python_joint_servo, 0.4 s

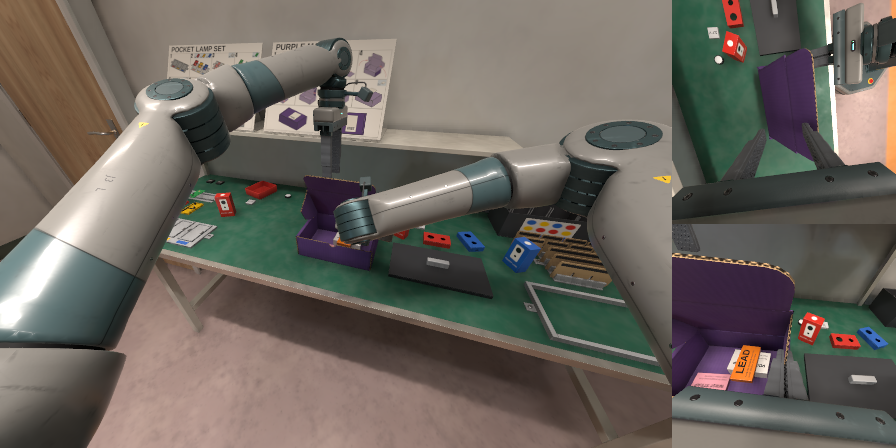R joints 108 9 -109 112 51 -90 119, 679 14 112, 79 -12 -60, -17 -98 -3, 2. L joints 113 14 -97 50 110 -106 -59, 732 145 250, -6 1 -100, -99 11 6, 66. Torso joints 549. Base. Camera 143 18 492, 81 16 -57, 19 -98 0
right.servo_j([1.882, 0.152, -1.904, 1.947, 0.890, -1.565, 2.072])
right.gripper.move(0.002)
left.servo_j([1.971, 0.248, -1.693, 0.881, 1.911, -1.845, -1.029])
left.gripper.move(0.066)
torso.move(0.549)
base.move(0.000, 0.000, 0.000)

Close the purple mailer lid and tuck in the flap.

right.servo_j([1.884, 0.159, -1.895, 1.941, 0.909, -1.554, 2.055])
right.gripper.move(0.000)
left.servo_j([1.971, 0.265, -1.690, 0.920, 1.915, -1.840, -1.007])
